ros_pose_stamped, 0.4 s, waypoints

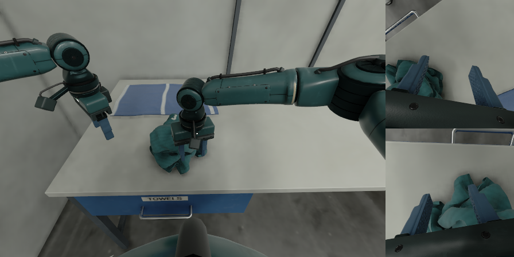R 449 1 926, -1 0 -100, -28 96 0, 54. L 468 256 1013, 1 3 -100, 69 72 3, 61. Base. Head 0 42. Camera 113 0 1335, 74 0 -67, 0 -100 0
right_pose: {position: {x: 0.4486, y: 0.0013, z: 0.9259}, orientation: {x: 0.142, y: -0.990, z: -0.001, w: 0.007}}
right_gripper: {position: 0.0543}
left_pose: {position: {x: 0.4679, y: 0.2564, z: 1.0135}, orientation: {x: -0.372, y: -0.928, z: -0.015, w: 0.001}}
left_gripper: {position: 0.0610}
base: {forward: 0.0000, left: 0.0000, turn_left: 0.000}
head: {pan: 0.001, tilt: 0.734}

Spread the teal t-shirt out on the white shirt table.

right_pose: {position: {x: 0.4505, y: 0.0341, z: 0.8818}, orientation: {x: 0.015, y: -1.000, z: -0.002, w: 0.005}}
left_pose: {position: {x: 0.4675, y: 0.2565, z: 1.0136}, orientation: {x: -0.373, y: -0.928, z: -0.015, w: 0.001}}
base: {forward: 0.0000, left: -0.0001, turn_left: 0.000}
head: {pan: 0.001, tilt: 0.735}
